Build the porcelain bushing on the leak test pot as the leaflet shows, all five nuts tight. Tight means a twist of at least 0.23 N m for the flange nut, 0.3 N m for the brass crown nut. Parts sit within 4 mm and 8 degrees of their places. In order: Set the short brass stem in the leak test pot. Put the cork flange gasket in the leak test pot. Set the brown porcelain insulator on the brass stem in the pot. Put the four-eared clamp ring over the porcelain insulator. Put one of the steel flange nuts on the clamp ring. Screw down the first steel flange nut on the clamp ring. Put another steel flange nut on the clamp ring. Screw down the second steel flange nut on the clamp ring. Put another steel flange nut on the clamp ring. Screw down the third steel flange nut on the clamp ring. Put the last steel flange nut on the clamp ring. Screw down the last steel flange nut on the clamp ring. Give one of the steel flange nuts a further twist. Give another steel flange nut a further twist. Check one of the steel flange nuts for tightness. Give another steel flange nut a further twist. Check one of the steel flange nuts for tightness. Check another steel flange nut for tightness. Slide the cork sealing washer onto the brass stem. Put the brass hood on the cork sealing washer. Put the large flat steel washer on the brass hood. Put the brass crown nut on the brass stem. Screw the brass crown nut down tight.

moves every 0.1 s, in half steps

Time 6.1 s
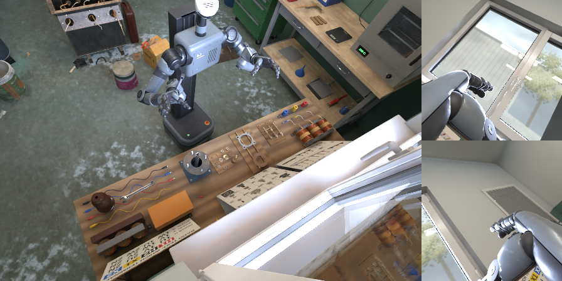C562 R492705395559483421423457453096t517487622i529606624m506607625r482607621e434792475 L597701457482499402411543515096t517513622i529394624m506393625r482393621e617781556

hold
R500496500 L500496500
R500484500e500484500 L500484500e500484500
R500468500e499468502 L500468500e499468502
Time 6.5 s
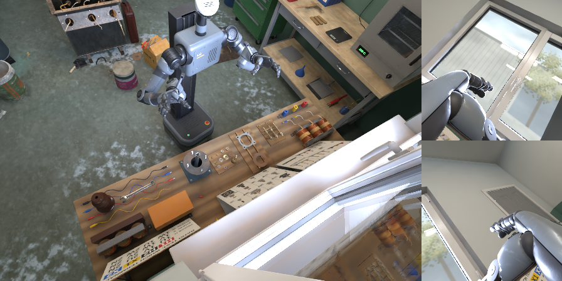C562 R492702395558483421423457453096t517487622i529606624m506607625r482607621e434791474 L597698457482499402411543515096t517513622i529394624m506393625r482393621e617779556

R499456502e500456500 L499456502e500456500
R499448502e502452492 L499448502e503452495
R499448502e502454492 L499448502e503452495
R500456500e501458498 L500456500e501458498
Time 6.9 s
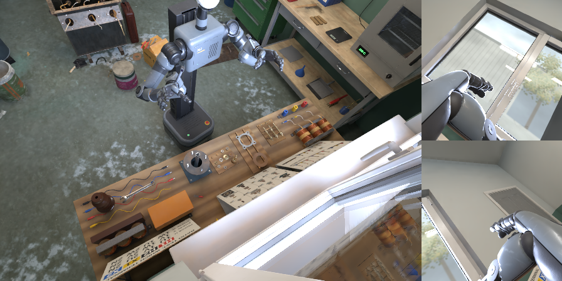C562 R492691395559483421423457453096t517487622i529606624m506607625r482607621e434781473 L597687457482499402411543515096t517513622i529394624m506393625r482393621e617769555

R500458500e500460500 L500460500e500460500
R500458500e500458500 L500458500e500460500
R500460500e499460502 L500460500e499460502
R500460500e499460502 L500460500e500460500
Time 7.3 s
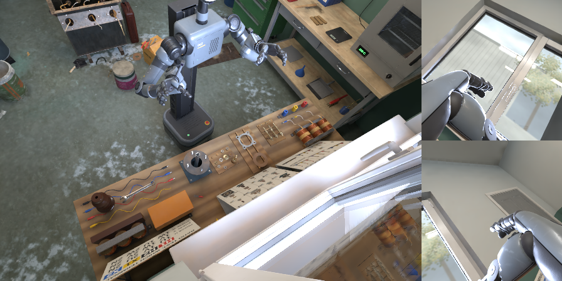C562 R492682395559483421423457453096t517487622i529606624m506607625r482607621e434772473 L597679457482499402411543515096t517513622i529394624m506393625r482393621e617760555

R500464500e500462504 L500464500e499462502
R500474500e499468513 L500474500e496470509
hold
hold
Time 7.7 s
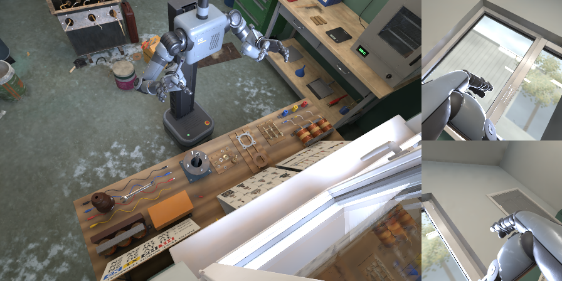C562 R492678395558483421423457453096t517487622i529606624m506607625r482607621e434765475 L597674457482499402411543515096t517513622i529394623m506393625r482393621e617754556

R502500501 L500500500
hold
hold
hold
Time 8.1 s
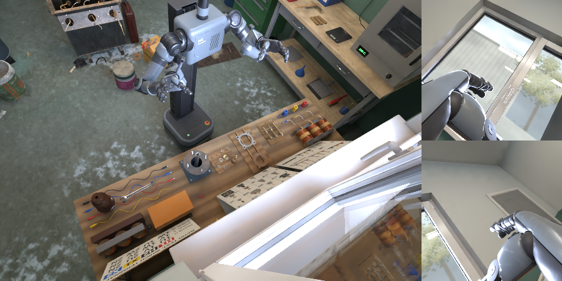C562 R492678395558483421423457453096t517487622i529606624m506607625r482607621e434765475 L597674457482499402411543515096t517513622i529394623m506393625r482393621e617754556

B500500496
B500500490
B500500482
B500500475
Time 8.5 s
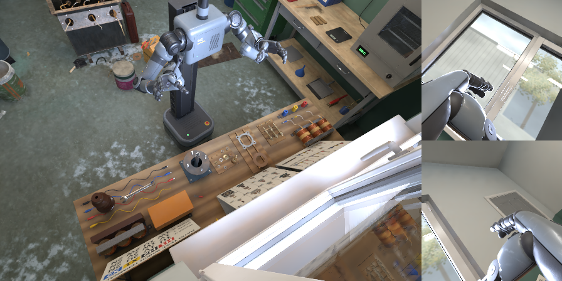C562 R487678395556483419422457456096t517487622i529606624m506607625r482607621e432765476 L594674454479499402412543519096t517513622i529394623m506393625r482393621e617754553

R496500500 B500500469
R496500500 B500500463
B500500458
L498500499 B500500452
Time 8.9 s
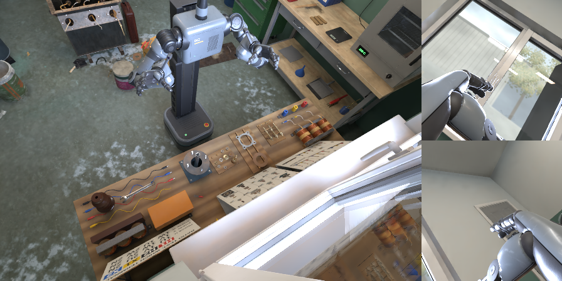C562 R468678399546483413417457465096t517487622i529606624m506607625r482607621e424765485 L581674444468499405414543529096t517513622i529394623m506393625r482393621e616754541

B500500447
R498500501 B500500442
B500500437
R498498502 B500500432
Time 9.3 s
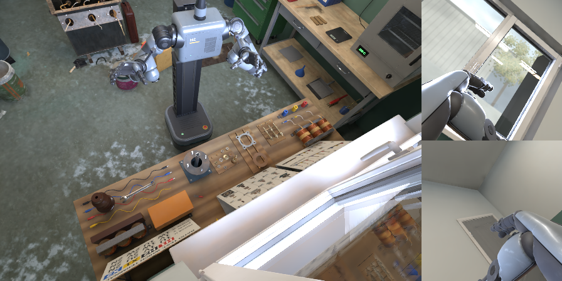C562 R440678408529483406412457480096t517487622i529606624m506607625r482607621e413766500 L559674432451499413421543544096t517513622i529394623m506393625r482393621e612754522

B500500428
L498498500 B500500425
B500500422
B500500419
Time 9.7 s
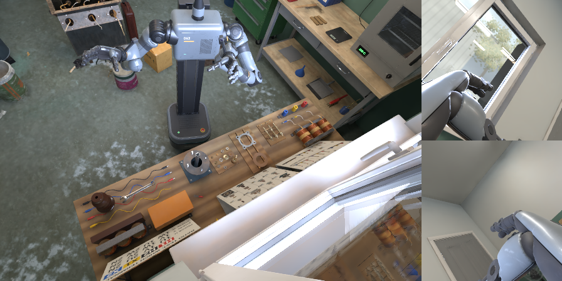C562 R408678427507483402410457501096t517487622i529606624m506607625r482607621e403765522 L530674423433499426433543560096t517513622i529394623m506393625r482393621e601754499

B500500417
R498500502 B500500415
B500500415
B500500414
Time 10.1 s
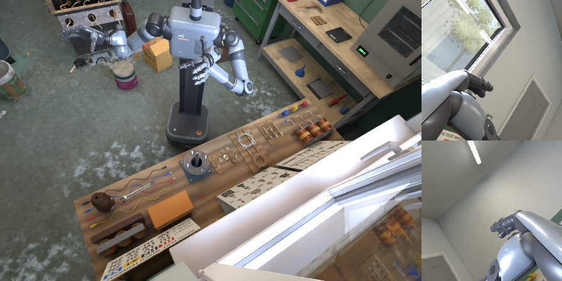C562 R378678456482483403413457523096t517487622i529606624m506607625r482607621e398766549 L496674421416499445450543575096t517513622i529394623m506393625r482393621e584754477

B500500414
B500500415
B500500416
B500500418
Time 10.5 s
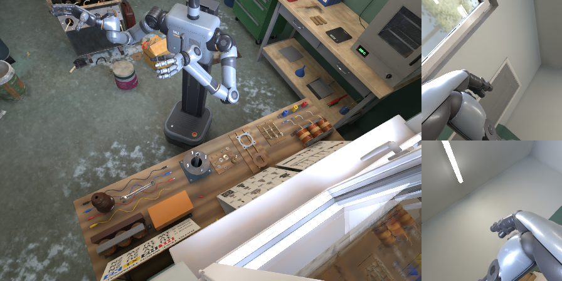C562 R357678491459483411422457545096t517487622i529606624m506607625r482607621e399766576 L462674428405499468471543585096t517513622i529394623m506393625r482393621e561754459

B500500419
B500500422
B500500426
B500500430
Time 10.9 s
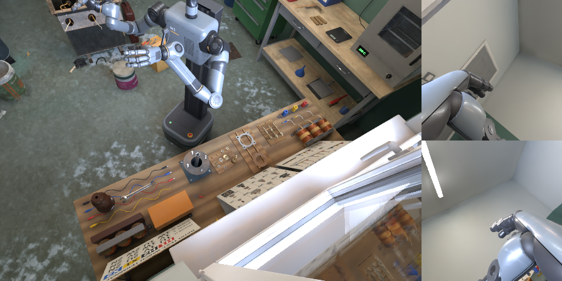C562 R346678526439483422434457561096t517487622i529606623m506607625r482607621e407766601 L434674441400499491491543590096t517513622i529394623m506393625r482393621e537754449

B500500434
R501498498 L503500500 B500500439
B500500444
R501500498 B500500449
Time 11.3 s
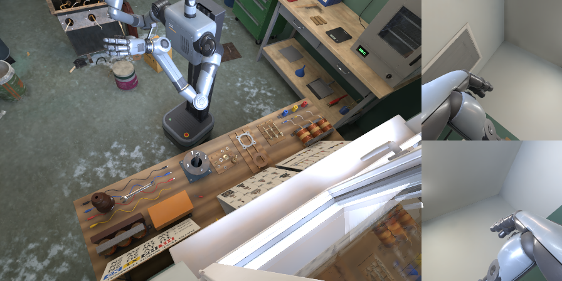C562 R343678555426483435446457572096t517487622i529606623m506607625r482607621e417765618 L414674456400499509508543590096t517513622i529394623m506393625r482393621e517754445

B500500454
B500500461
R501498498 B500500467
B500500473
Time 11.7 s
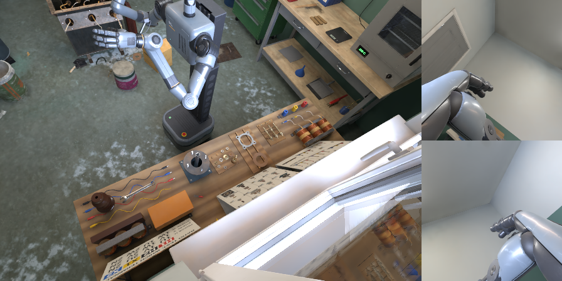C562 R345678574419483444455457578096t517487622i529606623m506607625r482607621e425765628 L404674467402499520518543588096t517513622i529394623m506393625r482393621e503754444

R502500496 L503500497 B500500479
B500500486
B500500493
R501498498 L501500498 B501500501
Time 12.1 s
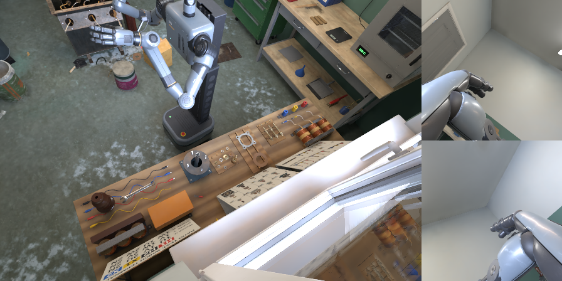C562 R345678580417483447458457580096t517487622i529606623m506607625r482607621e429766632 L401674471403499524521543588096t517513622i529394623m506393625r482393621e498754444

B505500509
R499500497 B510500520
B514500531
R495502491 L497502492 B519501541
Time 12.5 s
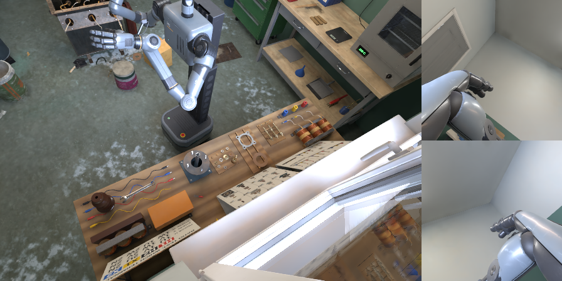C562 R340678566421483441453457577096t517487622i529606623m506607625r482607621e422765626 L403674461402499517515543589096t517513622i529394623m506393625r482393621e501754442

B524501549
R501500494 B528501555
L502502496 B531502561
R499500497 B535502569
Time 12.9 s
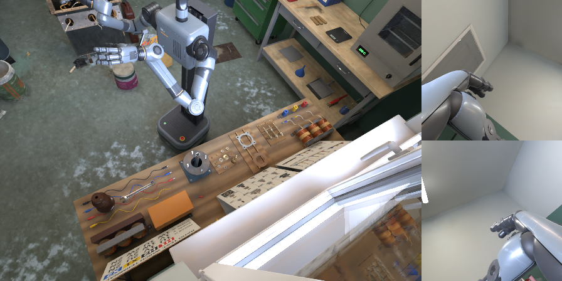C562 R332678528432483428440457567096t517487622i529606623m506607625r482607621e403765603 L412674436400499500499543590096t517513622i529394623m506393625r482393621e511754435

R501500496 L502500497 B537503573
B539503576
B540503578
B541503579
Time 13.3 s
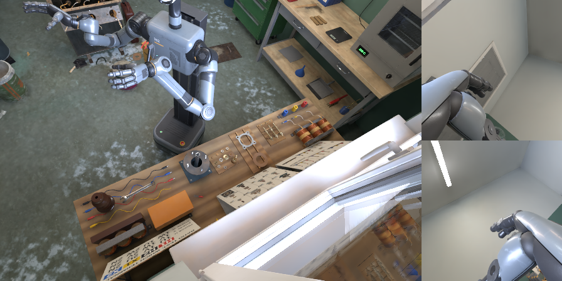C562 R330678477451483415426457551096t517487622i529606623m506607625r482607621e382766567 L430674406403499477479543588096t517513622i529394623m506393625r482393621e526754428

R503498500 B541503580
B540503579
B538503576
B537503572
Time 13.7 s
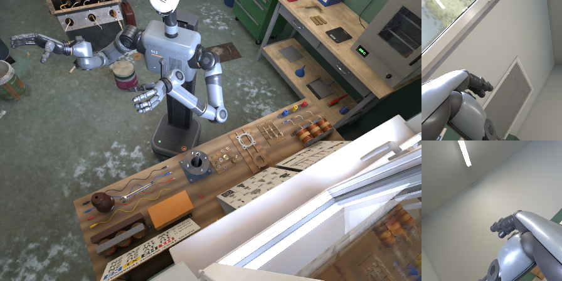C562 R342678425472483405416457532096t517487622i529606623m506607625r482607621e370765525 L455674380411499454458543580096t517513622i529394623m506393625r482393621e544754424

B535503567
B531502560
B528502552
R498498507 B524502545
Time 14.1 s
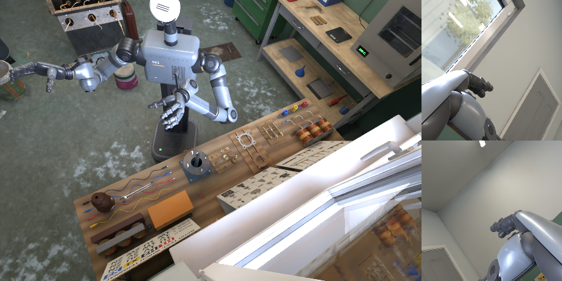C562 R358678389490483402411457517096t517487622i529606623m506607625r482607621e368765490 L478674365421499439445543571096t517513622i529394623m506393625r482393621e557754425

B519501537
L499498502 B514501527
L497498505 B510501518
R498500507 B505501510
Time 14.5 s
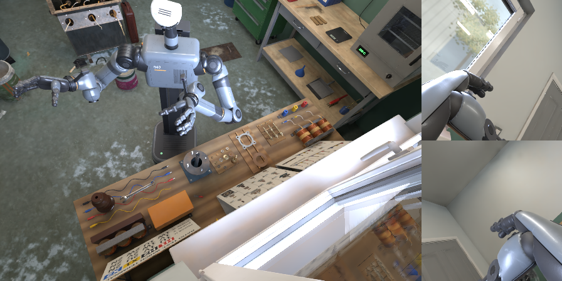C562 R367678375497483402411457510096t517487622i529606623m506607625r482607621e370765474 L488674359425499433440543567096t517513622i529394623m506393625r482393621e564754425

R497500505
L497498505
R499498504
hold
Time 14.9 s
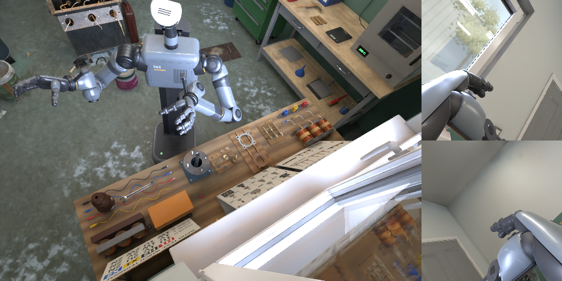C562 R366678376497483402410457510096t517487622i529606623m506607625r482607621e370766474 L487674360425499433440543567096t517513622i529394623m506393625r482393621e564754425

hold
hold
hold
hold
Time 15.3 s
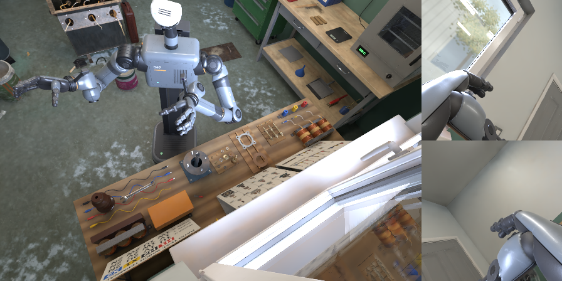C562 R367678375497483402410457510096t517487622i529606623m506607625r482607621e370766474 L488674360426499433439543567096t517513622i529394623m506393625r482393621e564754425

B500500500 E504502
E522509
E553521
E587535
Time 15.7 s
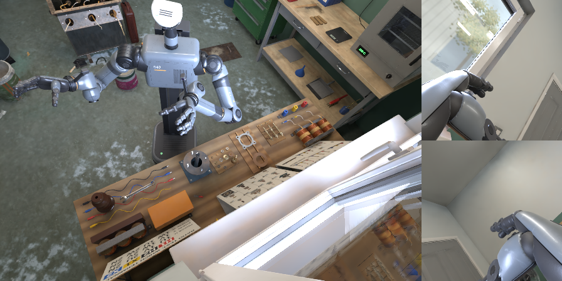C562 R367678375497483402410457510096t517487622i529606623m506607625r482607621e370766474 L488674360426499433439543567096t517513622i529394623m506393625r482393621e564754425

E613546
E626551
E623550
E603542
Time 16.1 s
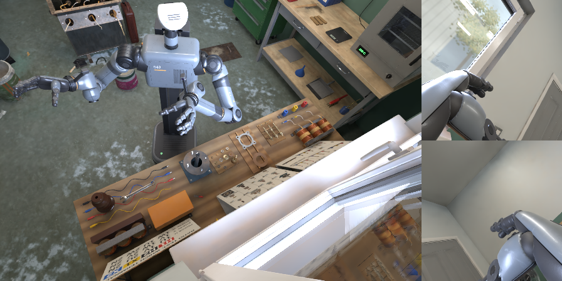C562 R367678375497483402410457510096t517487622i529606623m506607625r482607621e370766474 L488674360426499433439543567096t517513622i529394623m506393625r482393621e564754425

E570528
hold
hold
hold
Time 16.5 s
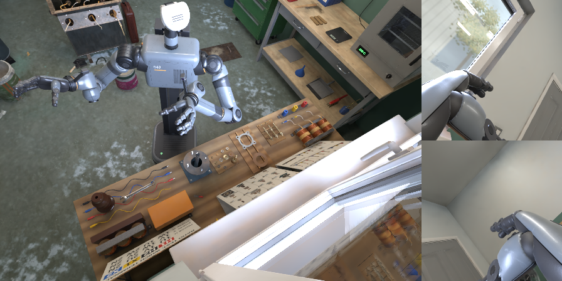C562 R367678375497483402410457510096t517487622i529606623m506607625r482607621e370766474 L488674360425499433439543567096t517513622i529394623m506393625r482393621e564754425

hold
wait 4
Lr501511502
Lr504542495
Lr505563468
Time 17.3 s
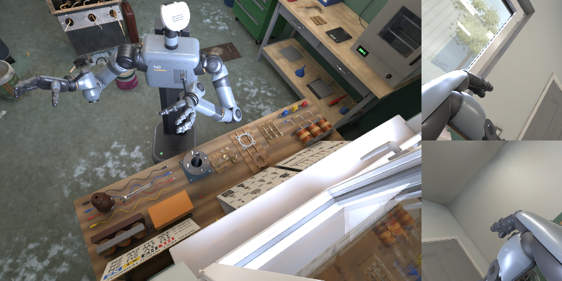C562 R367678375497483402410457510096t517487622i529606623m506607625r482607621e370766474 L488674360425499433439543567096t517513622i529394623m506393625r485422621e564754425

Lr504552450
Lr501524456
hold
Lr500501493
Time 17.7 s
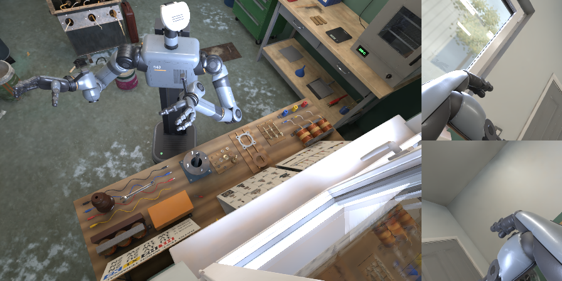C562 R367678375497483402410457510096t517487622i529606623m506607625r482607621e370766474 L488674360426499433439543567096t517513622i529394623m506393625r487460571e564754425

Lr500499495
L499500502
L492500501496502495500
L481500503492504487500
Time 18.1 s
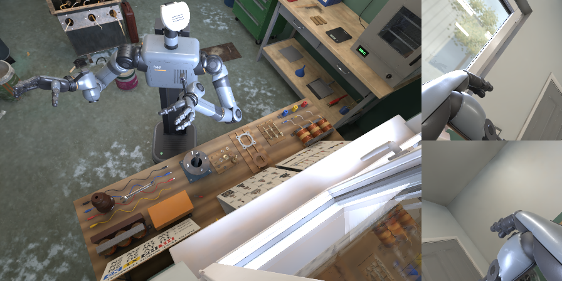C562 R367678375497483402410457510096t517487622i529606623m506607625r482607621e370766474 L486674360425500434441546567096t517513622i529394623m506393625r487459567e564754425

L467500506488506479500
L454502510483510471500e517474493
L443508512479512464500e523466492
L435516513474514457500e526462491
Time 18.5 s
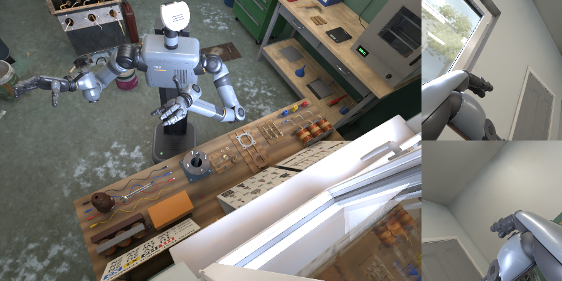C562 R367678375497483402410457510096t517487622i529606623m506607625r482607621e370765474 L475676362421509439459567562096t517513622i529394623m506393625r487459567e567749424

L430524517470518452500e530458492
L430538517466520444500e533450494
L433552516463520438500e537444496
L440568517459522433500e539436500
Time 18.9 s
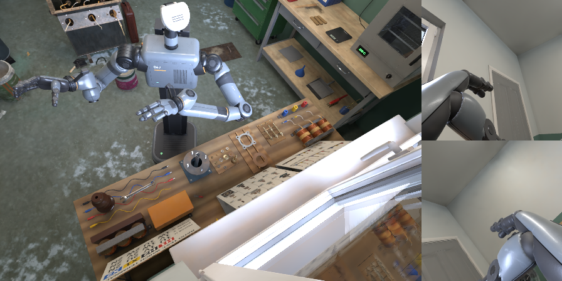C562 R367678375497483402410457510096t517487622i529606623m506607625r482607621e370766473 L460686366421528445502590544096t517513622i529394623m506393625r487459567e574739422

L451584515457526429500
L468598512455528425500
L488606511450530424500
L508614510446532421500
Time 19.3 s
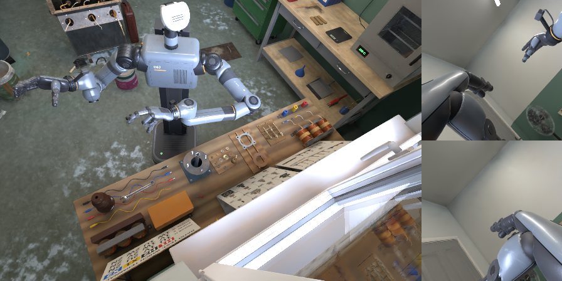C562 R367678375497483402410457510096t517487622i529606623m506607625r482607621e370766474 L454708369433550445557582505096t517513622i529394623m506393625r487459567e581725423

L525624513437538415500
L541634519427546408500
L549646527418556404500
L554650535417566406500
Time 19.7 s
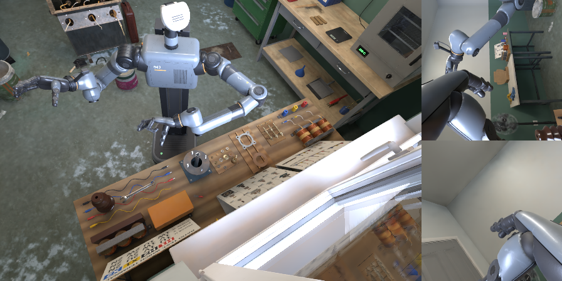C562 R367678375497483402410457510096t517487622i529606623m506607625r482607621e370766474 L463738373448555435583515447096t517513622i529394623m506393625r487459567e586710427

L557650544425572409500
L562646551437576412500e488472489
L573642556447578415500e491482489
L590638560458578417500e488486489
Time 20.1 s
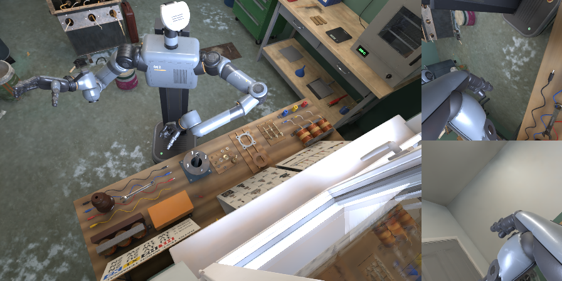C562 R367678375497483402410457510096t517487622i529606623m506607625r482607621e370765474 L478769385447558438529444423096t517513622i529394623m506393625r487459567e585704426

L606630564468578417500e488486489
L619614563476576415500e492490490
L627594559484572418500
L629572553489566422500
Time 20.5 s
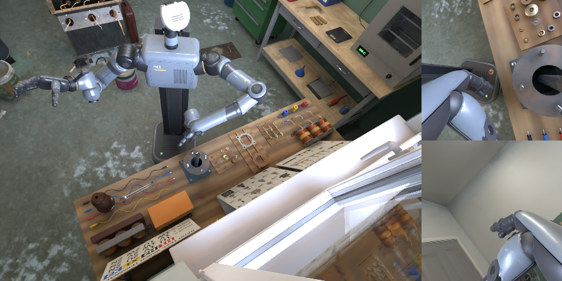C562 R367678375497483402410457510096t517487622i529606623m506607625r482607621e370765474 L504793398457578454450438440096t517513622i529394623m506393625r487459567e584702425

L624552545491560425500
L614532536492554431500e491500492
L602516525492548438500e498502496
L587504519493540447500e495504497
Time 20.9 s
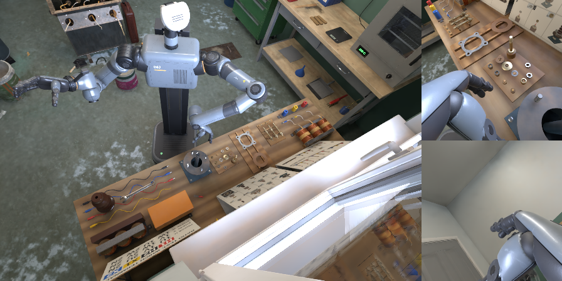C562 R367678375497483402410457510096t517487622i529606623m506607625r482607621e370766474 L529799405481590461409469472096t517513622i529394623m506393625r487459567e584701424

L571494513494534452500e493498493
L558490508494528459500e493498493
L542490502494522467500e496500492
L529490503496516475500e495504494
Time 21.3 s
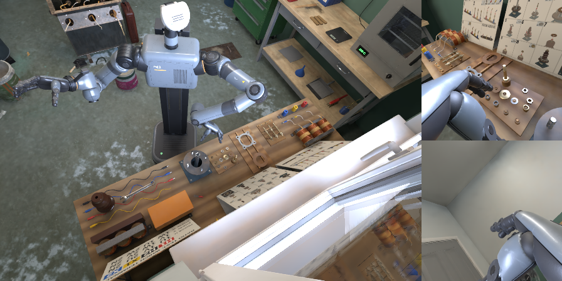C562 R367678375497483402410457510096t517487622i529606623m506607625r482607621e370766474 L541798406498591459401494492096t517513622i529394623m506393625r487459567e583700424

L520492502497510483500
L512496501499504492500
hold
hold
L503500500t500499500m500501500
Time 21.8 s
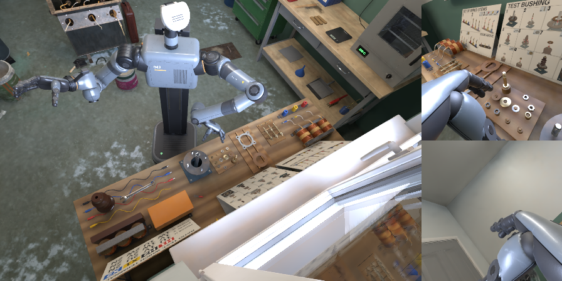C562 R367678375497483402410457510096t517487622i529606623m506607625r482607621e370766474 L543797407502591458400500495096t517513622i529394623m506393625r487459567e583700423

L515496493504500501500t500494502i499506501m500506500
L533490484510500500500t500489502i499511501m500512500
L557484471519500501500t500486502i499511501m500512500
L578484462526500501500t500489500i499512500m500512500
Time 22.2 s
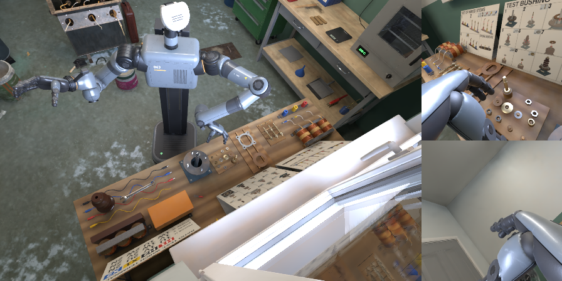C562 R366678375497483402410457510096t517487622i529606623m506607625r482607621e370766474 L550795403502594465400500495082t517502624i528405625m506404625r487459567e588695431

L590496455530500502500t500491499i499512500m500512500
L592510452532500503500t500492499i499511500m500512500
L586526453530500502500t500488500i499511500m500512500
L579534457529500501500t500488500i499512500m500512500
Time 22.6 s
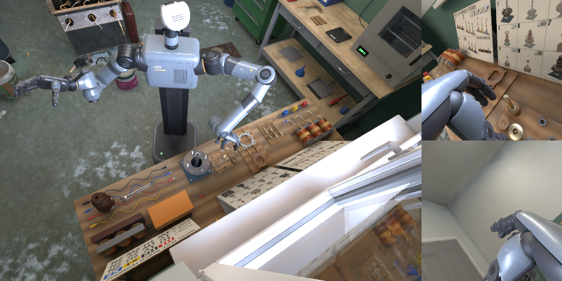C562 R367678376497483402410457510096t517487622i529606623m506607625r482607621e370766474 L570797394501599488400500494056t517491623i527418625m506418625r487459567e594692441

L561532469522500500500t500489500i499512500m500512500
L538522480514500500500t500491500i499506500m500505500
L520510492t500493500i500504500m500505500
Lt500493499i500506499m500505499r500500499
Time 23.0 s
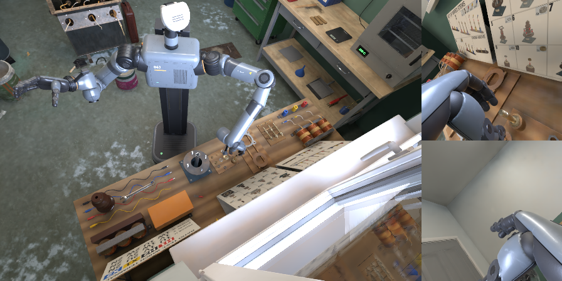C562 R367678375497483401410457510096t517487622i529606623m506607625r482607621e370766474 L579802389500600500400500494033t517478624i526429625m506428625r487459567e593694439

Lt500501500i500502500m500502500r500501500
Lt500498500i500502500m500502500
L500502500t500492499i500504499m500504499r500500497
L508514496t500499500i500500499m500501500r500499500
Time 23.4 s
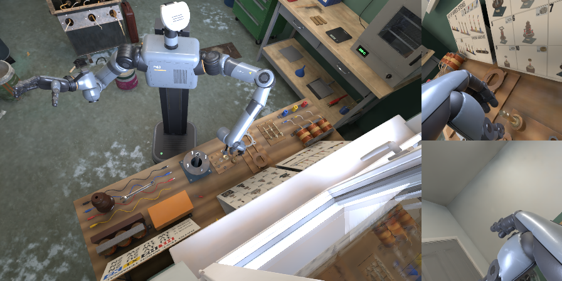C562 R367678375497483402410457510096t517487622i529606623m506607625r482607621e370766474 L579802389500600500400500494025t517474623i525433624m506433624r487460566e593694439

L516524494t500501500i500498500m500499500r500500501
L515532496r500500502
L509534497
L503532500
